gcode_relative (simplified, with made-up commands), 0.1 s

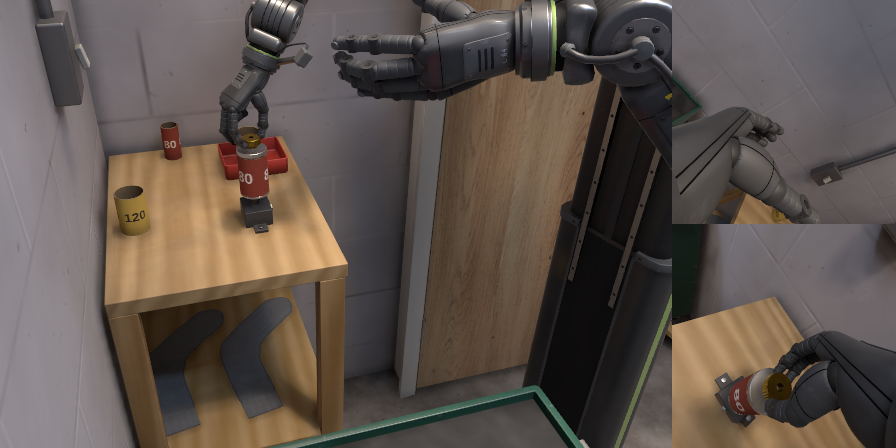R 414 -395 1022, -15 0 -99, 99 5 -15, 25, tips 12 21 104, 20 59 105, 5 58 105, -8 34 48, -18 34 44. L 478 56 1325, 17 -99 2, -95 -16 28, 81, tips 13 10 103, 18 -89 104, 3 -89 105, -11 -90 102, -24 -88 86. Base. Camera 811 508 1474, -45 -71 -54, -85 53 0

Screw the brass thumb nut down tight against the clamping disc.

T1 G91 G1 X0.0 Y0.0 Z0.0 A-0.1 B0.0 C-10.8 S10.0
T1 M100 (ring) 0.2 0.9 -1.0
